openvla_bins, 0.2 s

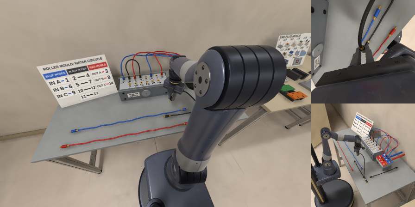R 100 -35 645, -2 66 75, 83 43 -36, 15. Base. Head -11 50. Camera 1425, 0 -64 -77

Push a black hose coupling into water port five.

106 114 133 146 123 106 0 128 128 128 128 128
